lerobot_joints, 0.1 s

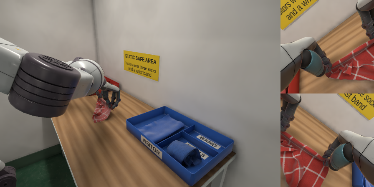R joints 62 41 -81 104 28 -66 69, 660 -100 71, -1 0 -100, 100 7 -1, 0, tips 22 48 153, 32 64 155, 5 58 153. L joints 30 22 -34 103 12 -78 33, 667 91 72, 0 0 -100, -100 8 0, 0, tips 20 -50 153, 30 -59 154, 5 -62 154. Torso joints 571. Base. Camera 294 -886 477, 56 75 -36, 80 -59 1
{"right_j1.pos": 61.9, "right_j2.pos": 41.3, "right_j3.pos": -81.4, "right_j4.pos": 104.0, "right_j5.pos": 27.7, "right_j6.pos": -65.6, "right_j7.pos": 68.7, "right_grip.pos": 0, "right_thumb_x.pos": 22.2, "right_thumb_y.pos": 47.9, "right_thumb_z.pos": 153.3, "right_index_x.pos": 31.6, "right_index_y.pos": 64.1, "right_index_z.pos": 155.4, "right_middle_x.pos": 5.0, "right_middle_y.pos": 58.3, "right_middle_z.pos": 153.4, "left_j1.pos": 29.8, "left_j2.pos": 22.3, "left_j3.pos": -34.4, "left_j4.pos": 103.1, "left_j5.pos": 12.3, "left_j6.pos": -77.9, "left_j7.pos": 33.2, "left_grip.pos": 0, "left_thumb_x.pos": 19.7, "left_thumb_y.pos": -49.5, "left_thumb_z.pos": 153.0, "left_index_x.pos": 29.9, "left_index_y.pos": -59.3, "left_index_z.pos": 153.8, "left_middle_x.pos": 4.9, "left_middle_y.pos": -61.9, "left_middle_z.pos": 154.0, "t1.pos": 570.7, "forward.pos": 0.0, "left.pos": 0.0, "turn_left.pos": 0.0}

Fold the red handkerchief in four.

{"right_j1.pos": 63.1, "right_j2.pos": 42.1, "right_j3.pos": -81.2, "right_j4.pos": 106.1, "right_j5.pos": 28.4, "right_j6.pos": -67.0, "right_j7.pos": 69.0, "right_grip.pos": 0, "right_thumb_x.pos": 25.6, "right_thumb_y.pos": 79.7, "right_thumb_z.pos": 138.8, "right_index_x.pos": 28.1, "right_index_y.pos": 40.9, "right_index_z.pos": 144.4, "right_middle_x.pos": 6.7, "right_middle_y.pos": 50.1, "right_middle_z.pos": 148.6, "left_j1.pos": 30.5, "left_j2.pos": 22.5, "left_j3.pos": -33.9, "left_j4.pos": 105.2, "left_j5.pos": 13.1, "left_j6.pos": -80.5, "left_j7.pos": 33.1, "left_grip.pos": 0, "left_thumb_x.pos": 25.1, "left_thumb_y.pos": -81.2, "left_thumb_z.pos": 138.7, "left_index_x.pos": 28.3, "left_index_y.pos": -39.4, "left_index_z.pos": 144.0, "left_middle_x.pos": 6.6, "left_middle_y.pos": -51.8, "left_middle_z.pos": 148.5, "t1.pos": 569.8, "forward.pos": 0.0, "left.pos": -0.2, "turn_left.pos": 0.0}
